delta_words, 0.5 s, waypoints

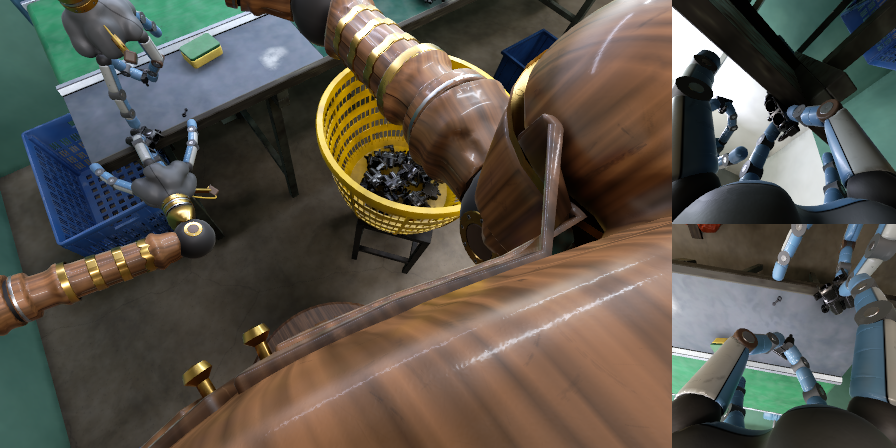R -419 509 589, 0 98 18, -100 -1 7, 6, tips 0 -13 178, 116 0 177, 0 13 178, -116 0 177. L -446 616 478, -55 0 83, 0 100 0, 18, tips 0 20 177, 116 0 177, 0 -18 178, -116 0 177. Camera 1379, 0 91 41, 100 0 0

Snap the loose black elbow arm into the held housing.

R left 48 down 61 near 47 tipaway 4 cw 7 tipleft 1 close 6t500523484i500500500m500468476r500500500 L down 1 tipaway 0 close 14t500479487i500500500m500534476r500500500
